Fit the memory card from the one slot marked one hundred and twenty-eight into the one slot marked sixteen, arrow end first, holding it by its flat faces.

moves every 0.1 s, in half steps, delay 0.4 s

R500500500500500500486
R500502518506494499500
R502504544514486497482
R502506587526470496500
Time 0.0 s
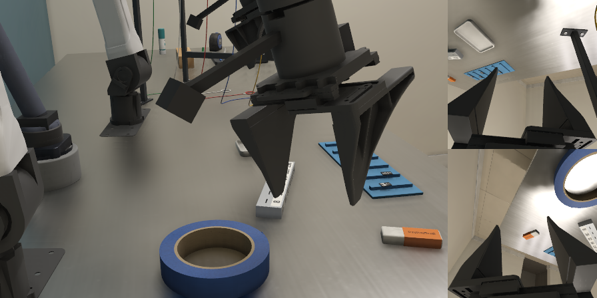C520 R521543344536593502433524570075 L519540478540591487551490585075

R500506631539456494486
R491508658547446494500
R482512667551442495486
R475522652547444496500
R474534628541450496500
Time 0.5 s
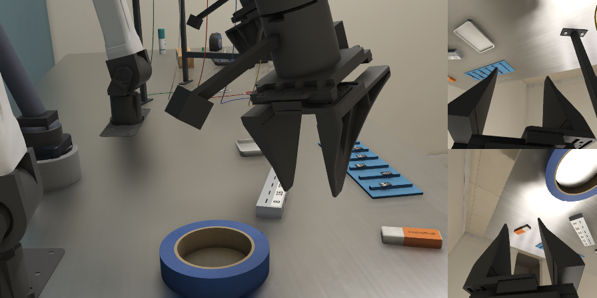C520 R521544353535592514426518565037 L519540478540591487551490585075

R475540598532460499500
R477544574524470500500
R481538552516478502500
R485530535510484503500
R490520523506490503500
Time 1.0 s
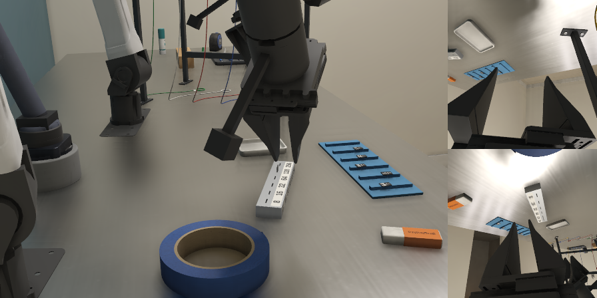C520 R518548384525579555407504537020 L519540478540591487551490585075

R493514513504494502500
R493512509
R493510505502496502500
hold
hold
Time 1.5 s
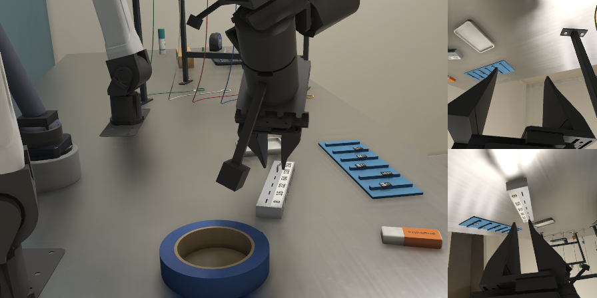C520 R516553393518573565403501526020 L519540478540591487551490585075

R497510508500498502500
R506508525498500500500
R516508548498502498500
R521512570496502496500
R524514585496500496500
R522518588496500496500
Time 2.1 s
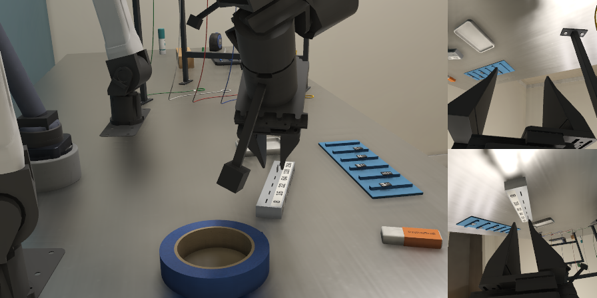C520 R515553394517573566403501525020 L519540478540591487551490585075

R518522584
R514524566498500498500
R510524545498500498500
R502524524498500500500
R497524510498500502500
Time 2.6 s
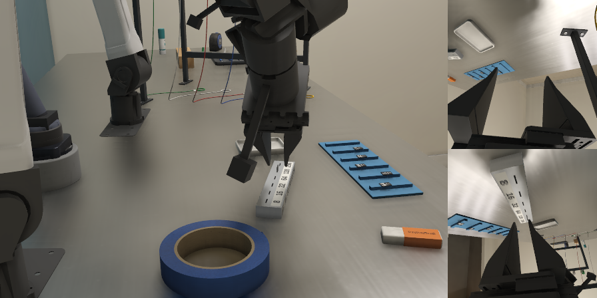C520 R518557407518575564403502525020 L519540478540591487551490585075

R498518502
R498516500498502502500
hold
hold
hold
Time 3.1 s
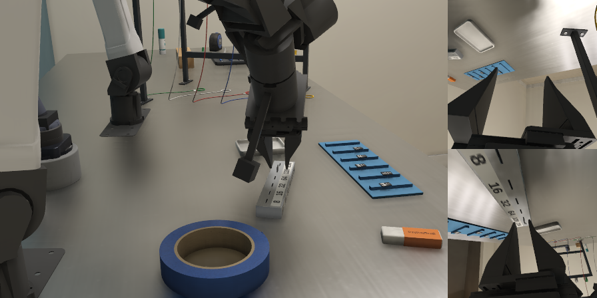C520 R519561415518575563403503525020 L519540478540591487551490585075

R494500503500498502492
R491490509504496500489
R491488509
R493490507504496500500
hold
hold
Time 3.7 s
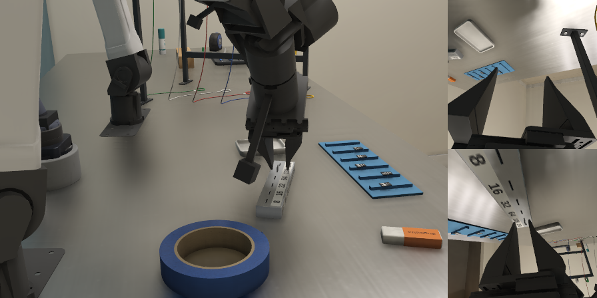C520 R519562415518575563403503525018 L519540478540591487551490585075

hold
R498490504502498500503
R498490504502498500503
R496490504502498500496
R498490504502498498500
hold
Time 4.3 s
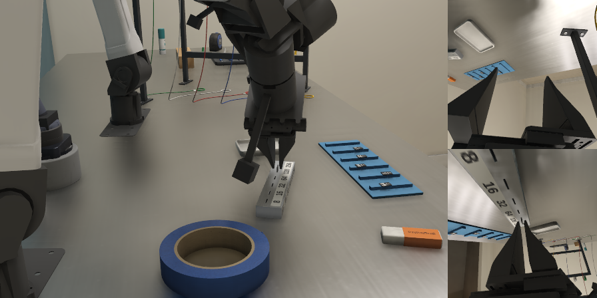C520 R518561416517575564403502524008 L519540478540591487551490585075

R500490504
R500490504502498498495
hold
hold
hold
R499480506
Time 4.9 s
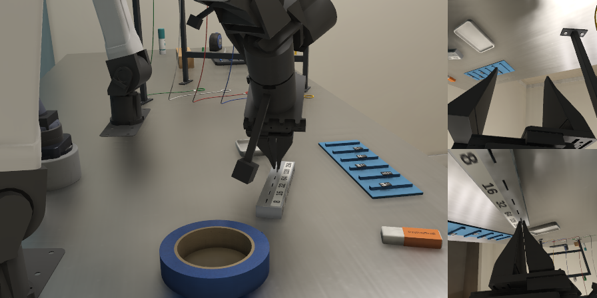C520 R518561416517575564403502524003 L519540478540591487551490585075

R501472506
R501464506
R502462504504498496500
R499468492
R494476473509500495500
R489482449511500495500
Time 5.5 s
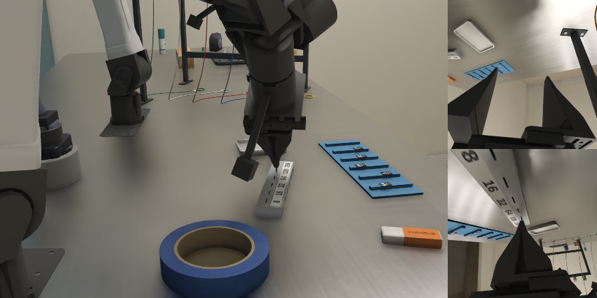C520 R518560416516575564403501523000 L519540478540591487551490585075

R483492424513500495500
R480498416512500497500
R481504424513498495500
R487506445513498495500
R493508465
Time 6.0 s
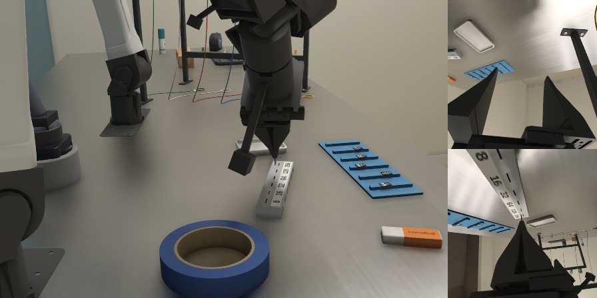C520 R517556411518572567403503524000 L519540478540591487551490585075

R496514482504500498500
R497516492502500502500
R496512496
hold
hold
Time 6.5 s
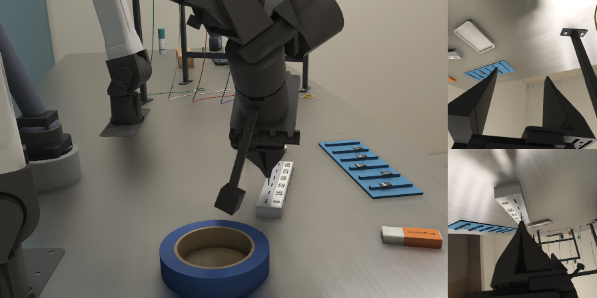C520 R514558397519568571403502524000 L519540478540591487551490585075

R498508500500498502500
hold
hold
R504506496498502500500
R509506493
R507508495
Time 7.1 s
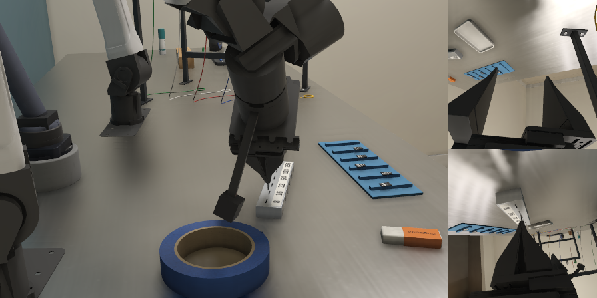C520 R514559397519567571403502524000 L519540478540591487551490585075

R502508498498500502500
R502508500498500502500
R502510500498500504500
R502508500
hold
hold
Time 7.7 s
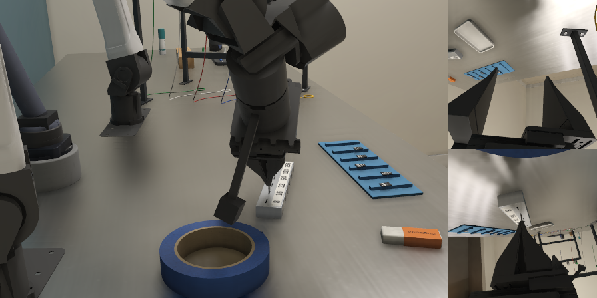C520 R514560396519568571403501524000 L519540478540591487551490585075

R502508502494500501500
R504508504490500503500
R504510502486500503500
R504514502484500502500
R502516500484500502500
R502518500484500502500
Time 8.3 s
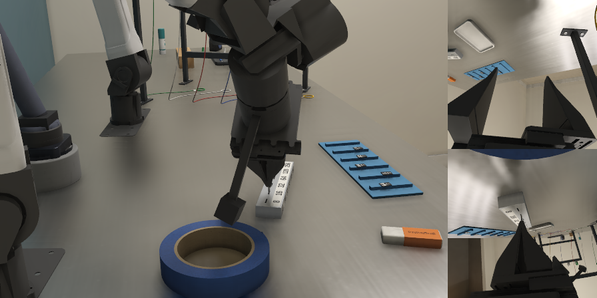C520 R514560397518569570403501524000 L519540478540591487551490585075

R500520498486500503500
hold
hold
R499502494506500499500
R499488492516498496500
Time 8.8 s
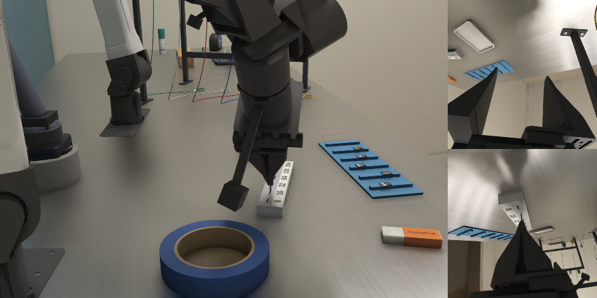C520 R515560398517574565403502523000 L519540478540591487551490585075

R497484492519498494500
R497486494515500495500
hold
R502490500
R502492498504500496500
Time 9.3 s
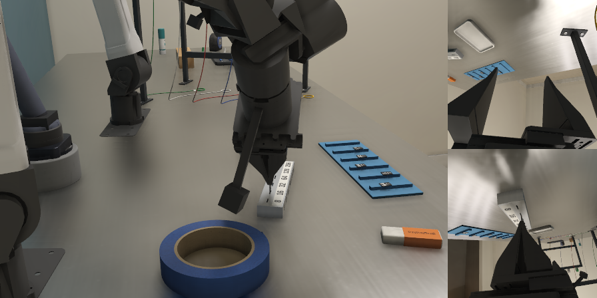C520 R515560397517571568403502523000 L519540478540591487551490585075

hold
R500496500
hold
R500498500
R504502498500500500500
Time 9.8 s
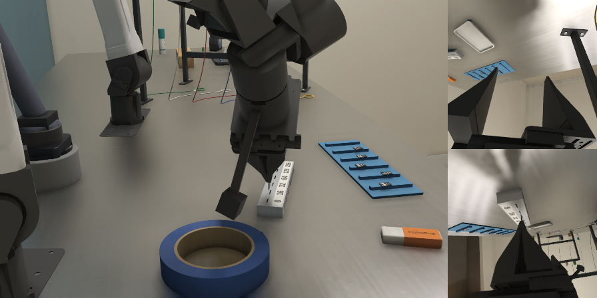C520 R515558396518568571403502523000 L519540478540591487551490585075

R508506497498502500500
R506508499498502502500
R504510500498500504500
R504510500
R504510500498500504500
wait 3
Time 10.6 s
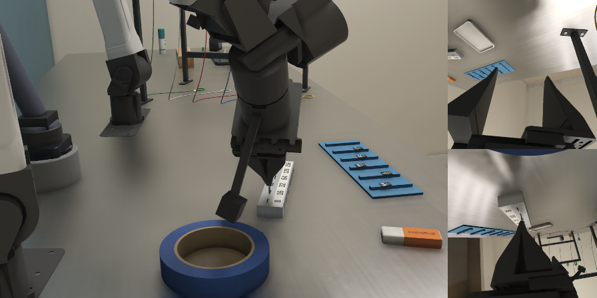C520 R514560396518569570403501523000 L519540478540591487551490585075

hold
R504504502496500502500
R504506502490502501500
R506508503488502501500
R506506503486502501500
R504508502486502501500
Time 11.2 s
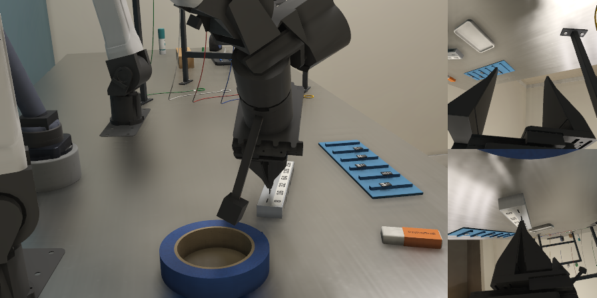C520 R515561396517570570403500523000 L519540478540591487551490585075

R504508502488502501500
R504508500490502501500
hold
hold
R502502500498500500500
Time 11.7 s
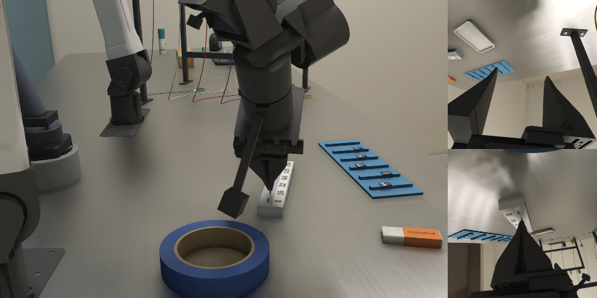C520 R515562397517574565403501524000 L519540478540591487551490585075

R502500502500500500516
hold
R502500502
hold
R502496502
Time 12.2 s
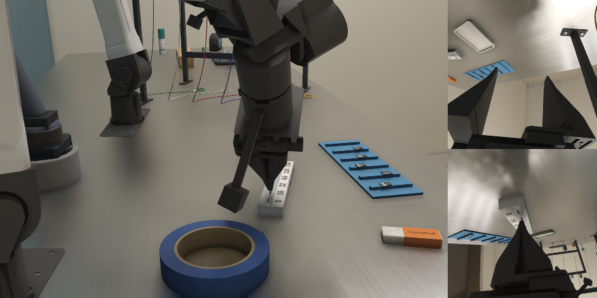C520 R515562397517576563403501524000 L519540478540591487551490585075

R504480500502498498500
R504462496507498495500
R501438490509496493500
R498420476513498493500
R495408463515498493500
R490410453517500494500
R488422455517500494500
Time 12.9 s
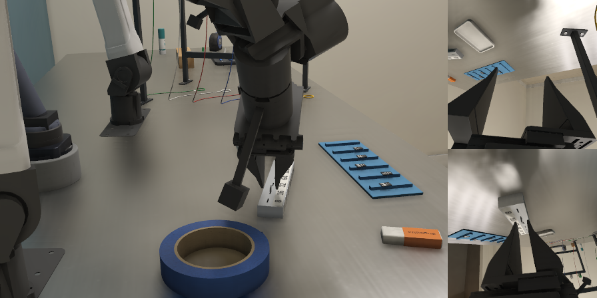C520 R515561397516576563403501523016 L519540478540591487551490585075

R488438461515500493500
R492458477511498495500
R497472490
hold
hold
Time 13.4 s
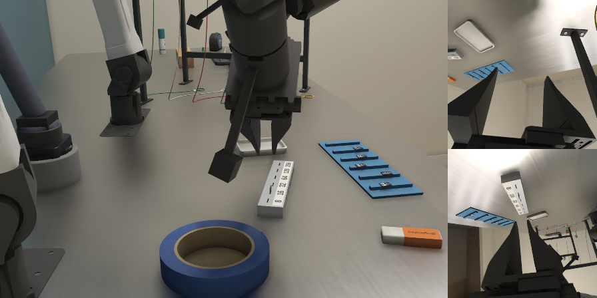C520 R513545389518569570403502523016 L519540478540591487551490585075

hold
hold
hold
hold
hold
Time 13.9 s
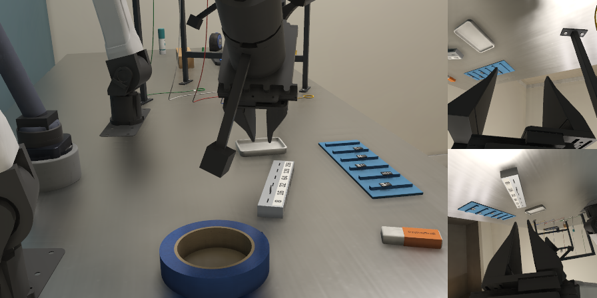C520 R512542386518566573403502523016 L519540478540591487551490585075

hold
hold
hold
hold
hold
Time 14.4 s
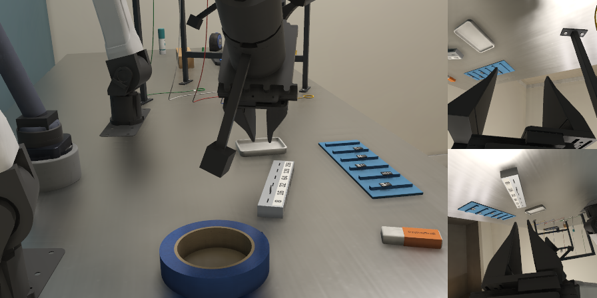C520 R512542386518566573403502523016 L519540478540591487551490585075

done
